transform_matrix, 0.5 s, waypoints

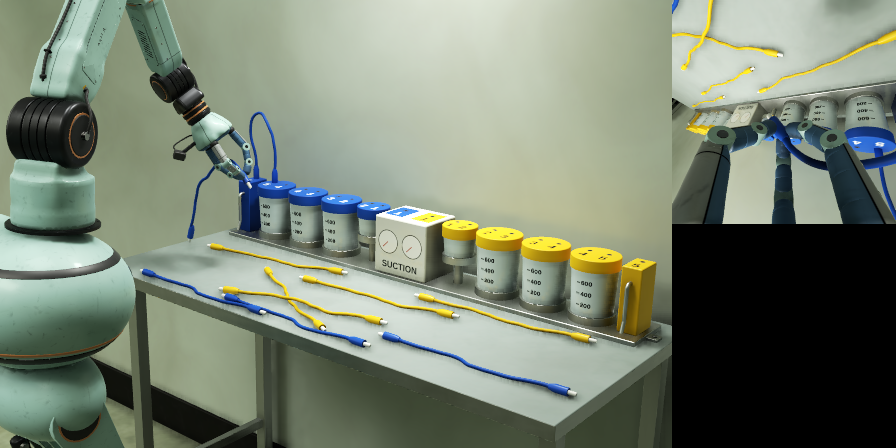R 500 67 218, 38 -45 -81, 79 61 3, 10, tips 0 -18 145, 9 5 145, -9 4 145. Base. Camera -908 -1455 676, 72 64 -27, 66 -75 0
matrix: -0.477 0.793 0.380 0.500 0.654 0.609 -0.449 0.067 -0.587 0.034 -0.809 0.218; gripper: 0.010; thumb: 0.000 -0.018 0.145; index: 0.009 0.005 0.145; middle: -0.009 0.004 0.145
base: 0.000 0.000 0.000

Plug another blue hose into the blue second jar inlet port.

matrix: -0.487 0.776 0.400 0.505 0.685 0.624 -0.377 0.073 -0.542 0.090 -0.836 0.228; gripper: 0.000; thumb: 0.000 -0.010 0.141; index: -0.010 -0.002 0.133; middle: 0.009 -0.001 0.135
